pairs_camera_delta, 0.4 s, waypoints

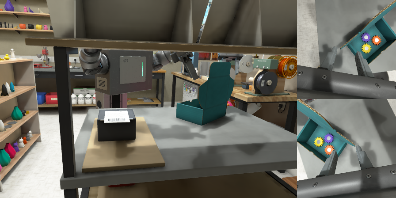R 174 -91 754, 48 86 20, -1 23 -97, 45. L 405 -134 958, -8 96 -28, -99 -5 10, 45. Base. Camera 289, 3 -97 -23

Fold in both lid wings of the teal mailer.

R: position x=+3 y=+2 z=-11 rotation rx=+0.1 ry=-3.9 rz=-0.9 | L: position x=+2 y=+1 z=+0 rotation rx=+0.0 ry=+0.0 rz=+0.1 | base forward=+0 left=+0 turn_left=+0.0
